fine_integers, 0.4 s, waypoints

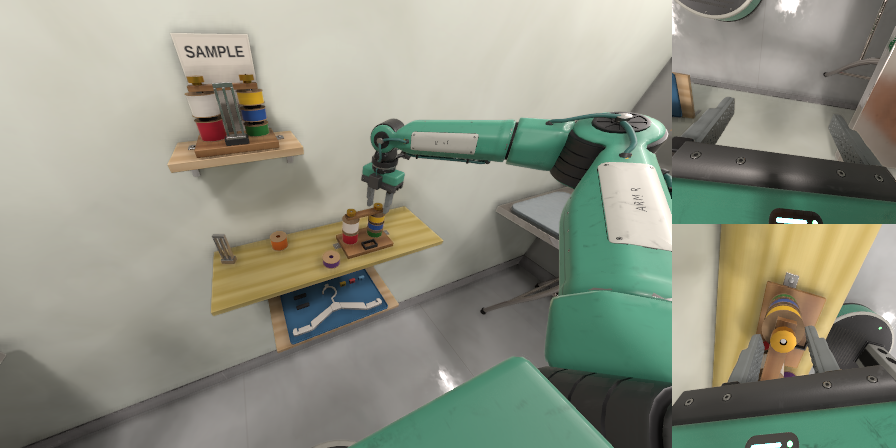R 624 -362 127, 0 1 -100, -90 -44 0, 49. L 365 437 175, 0 0 -100, 0 100 0, 110. Base. Head -21 38. Camera 134 -31 511, 73 -29 -62, -36 -93 0
62378,-36155,12749,-26608,16590,67,4861,36504,43678,17485,2,-31393,9,11000,0,0,0,-3720,6676

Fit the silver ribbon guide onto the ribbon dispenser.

61325,-34277,14262,-26633,16513,-113,4861,36509,43658,17502,2,-31405,-1,11000,6,14,4,-3707,6675
